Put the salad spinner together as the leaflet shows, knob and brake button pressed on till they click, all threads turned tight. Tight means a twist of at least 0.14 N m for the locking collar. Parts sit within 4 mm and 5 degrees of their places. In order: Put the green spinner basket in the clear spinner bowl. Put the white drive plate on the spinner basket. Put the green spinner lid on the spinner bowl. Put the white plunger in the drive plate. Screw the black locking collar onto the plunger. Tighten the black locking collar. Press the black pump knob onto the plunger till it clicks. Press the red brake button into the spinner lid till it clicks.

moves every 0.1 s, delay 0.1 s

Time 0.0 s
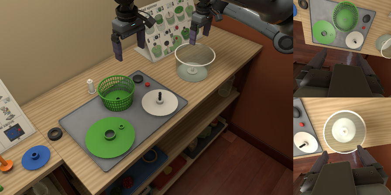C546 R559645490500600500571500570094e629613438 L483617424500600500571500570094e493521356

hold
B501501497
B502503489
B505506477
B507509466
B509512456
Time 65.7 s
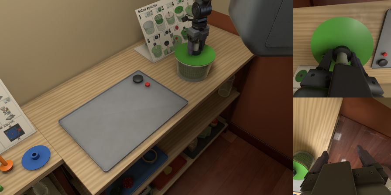C546 R655648512499600500597501477094e649613424 L558667497500600500409500459058e506552470

L500503499500553500500e503500501
L500503499500554500500e501502500
L500503499500554500500e501502500
L500503499500554500500e501501500
L500503499500554500500e501501500
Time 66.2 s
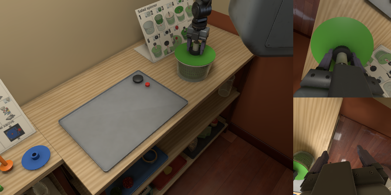C546 R655648512499600500597501477094e649613424 L558667497500600500417500556058e508550470

L500503499500554500500e501502500
L500503499500554500500e499503499
L500503499500554500500e501501500
L500503499500554500500e503500501
L500503498500552500500
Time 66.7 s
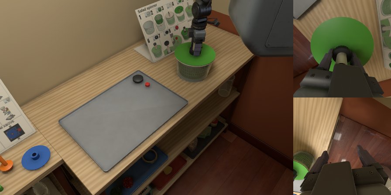C546 R655648512499600500597501477094e649613424 L558667497500600500505500600058e508550470

L500502498500539500500
L500501498500524500500
L500500498500512500500
hold
hold
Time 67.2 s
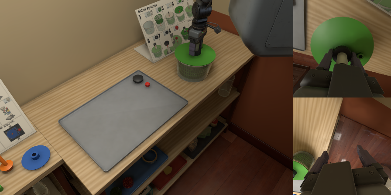C546 R655648512499600500597500477094e649613424 L558667497500600500562500578058e510547471

L501500500500500500510
L501500500500500500508
hold
hold
L500500500500496500500
L500500500500477500500
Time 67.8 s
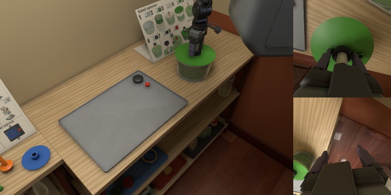C546 R655648512499600500597501477094e649613424 L558667497500600500562500578066e510547471

L500500500500457500503
L499500500500449500500
L499500500500447500500
L500501500500447500500
L500501500500447500500
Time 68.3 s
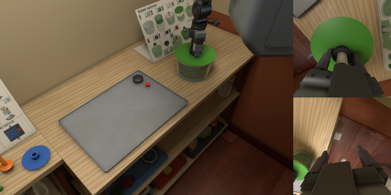C546 R655648512499600500597501477094e649613424 L558667497500600500482500598066e506553469

L500500500500447500500
L499500501500447500500
L500500500500447500500
L500500500500447500500
L500500500500446500500
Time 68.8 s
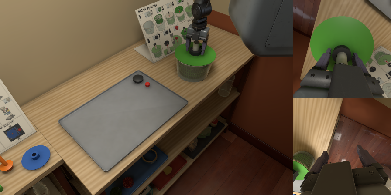C546 R655648512499600500597501477094e649613424 L558667497501600500407501536069e502562466

L500500500500446501500
L501501500500447501500
L501500500500451500500e499509496
L500500500500470500500
L500500500500490500500
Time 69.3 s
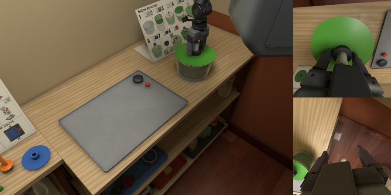C546 R655648512499600500597501477094e649613424 L558667497500600500417500445069e501569463

hold
L500500500500500500479
hold
hold
hold
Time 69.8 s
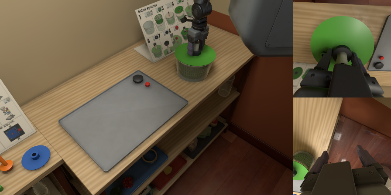C546 R655648512499600500597501477094e649613424 L558667497500600500419500441058e501569463

hold
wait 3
L500502500500508500500
L500503500500518500500
L500503500500532500500
L500503500500546500500
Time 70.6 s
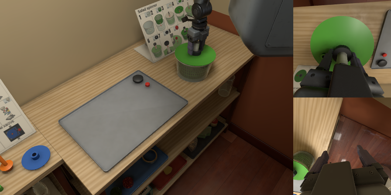C546 R655648512499600500597501477094e649613424 L558667497500600500412500452057e501568463

L500504499500552500500
L499504499500553500500
L499504499500552500500
L499505499500552500500e505486506
L499505499500553500500e507485507
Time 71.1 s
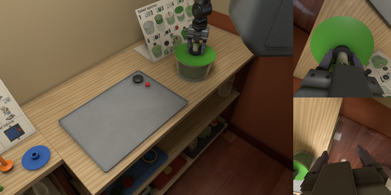C546 R655648512499600500597501477094e649613424 L559667497500600500410500543057e502562466

L499505499500553500500
L498505500500553500500
L498505500500551500500
L498505500500542500500
L498505499500533500500
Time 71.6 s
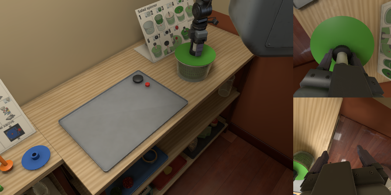C546 R655648512499600500597500477094e649613424 L559667497500600500487500599057e506554469

L498505499500525500500
L498505499500519500500
L498505500500515500500
L499505500500511500500
L499505499500506501500
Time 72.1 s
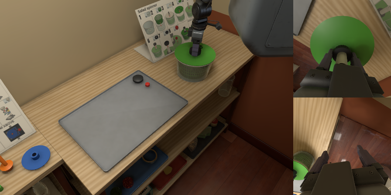C546 R655648512499600500597501477094e649613424 L559667497500600500530500595057e508551470

L499505498500503501500
L499505498500503500500
hold
L499505498500503500500
hold
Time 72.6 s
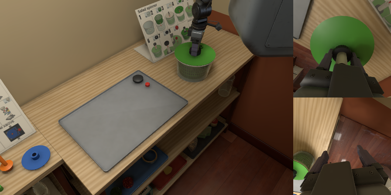C546 R655648512499600500597501477094e649613424 L559667497500600500535500594057e508550471

hold
L499505498500506500500
L499506498500510500500
L500506498500510500500
L499506499500508500500
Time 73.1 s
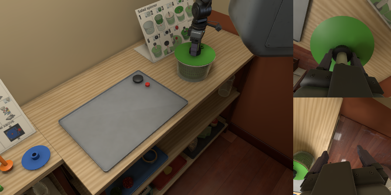C546 R655648512499600500597501477094e649613424 L558667497500600500543500590057e509549471

L499506499500506500500
L499506499500505500500
hold
hold
L500500499500500500500
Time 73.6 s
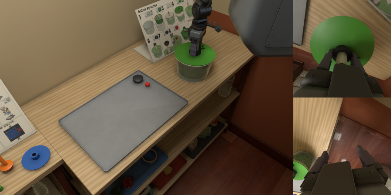C546 R655648512499600500597501477094e649613424 L559667497500600500550500587057e509549471

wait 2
L500500501
L500500501500500500510
L500500500500500500509
L500500500
hold
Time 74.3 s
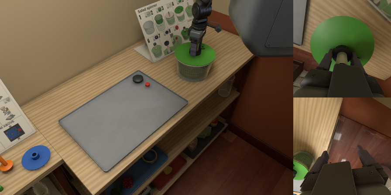C546 R655648512499600500597501477094e649613424 L559667497500600500550500587057e509549471

hold
hold
hold
hold
L499494500500501500500
L499484500500502500500
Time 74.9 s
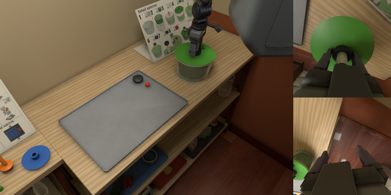C546 R655648512499600500597500477094e649613424 L559667497500600500550500587066e509549471

L499467500
L499454500500498501500
L493452499500490501500
L485459497500480500504
L468476494499471500500
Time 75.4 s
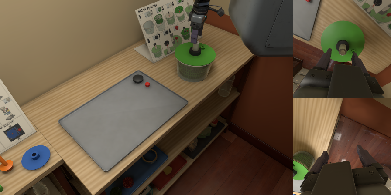C546 R656648512499600500597501477094e649613424 L556646497500600501541499591066e503537470

L453493492499465500500
L446508491500462500500
L445518491500461500500
L447524491500460500500
L448528491500460500500e469514476
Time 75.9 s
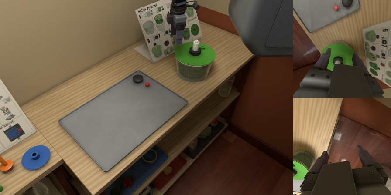C546 R655648512499600500597501477094e649613424 L529647493500600500473500596070e480537460

L450530492500461500500
L451532492500460500500
L452534492500460500500
L454535493500461500500
L457535493500462500500
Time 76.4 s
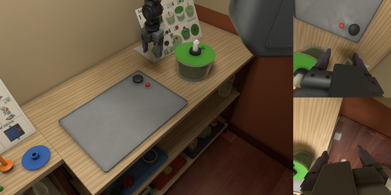C546 R655648512499600500597501477094e649614424 L502665488500600500413500550070e465547446

L460534494500465500500
L470526495501474501500
L481517497501483501500
L492508499500491500500
L498502500
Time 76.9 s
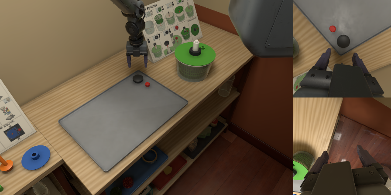C546 R655648512499600500597501477094e649614424 L485679486500600500400500501070e462556440

hold
hold
hold
L500505497
L500512493
L500522489
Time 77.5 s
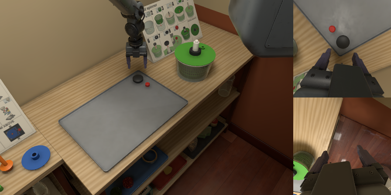C546 R655648512499600500597501477094e649614424 L485681485500600500400500500070e462557440

L501529489e507514502
L501530492e510515505
L500527497501500500474
L499519500
L500512500
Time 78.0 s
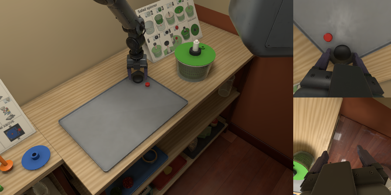C546 R655648512500600500597500477094e649613424 L485696481500600500400500500070e466565441

hold
L500501500
hold
hold
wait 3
L500491500
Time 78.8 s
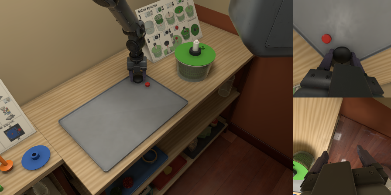C546 R655648512499600500597501477094e649613424 L485698481500600500400500500055e467567441

L502480501
L510467504500501500500
L521458505499502500500
L531455507499502500500
L537456508500502500500
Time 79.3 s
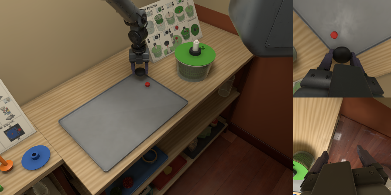C546 R655648512499600500597501477094e649613424 L490684482500600500400500502055e463559440

L540458510500502500500e506482513
L542461510499502500500e511483518
L545463511499503500500
L546466510
L548468511500502500500
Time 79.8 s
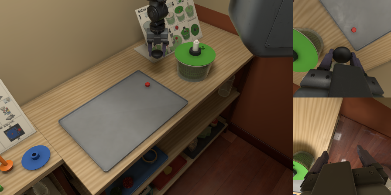C546 R655648512499600500597500477094e649614424 L512661487500600500400500506055e467550447

L550471512500502500500
L551476513500502500500
L553481512499502500500e538493527
L553489512500502500500e542496526
L551496512500502500500
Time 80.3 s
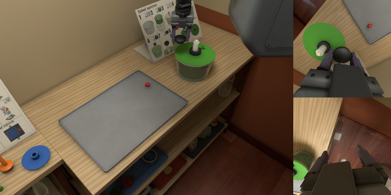C546 R655648512500600500597500477094e649613424 L540646493500600500400500510055e483546461

L538503508500502500500
L524505506
L510504503
hold
L500500500
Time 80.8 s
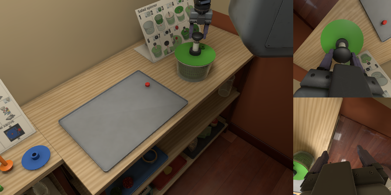C546 R655648512500600500597500477094e649613424 L558647497500600500401500512055e499547468

hold
hold
hold
L499505500
L499509501
L500510501
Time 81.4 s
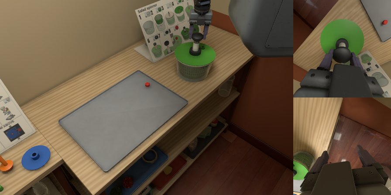C546 R655648512499600500597501477094e649613424 L558648497500600500401500512055e499548468

L500508500
L499508498
L499508498
L499509497
L499511496
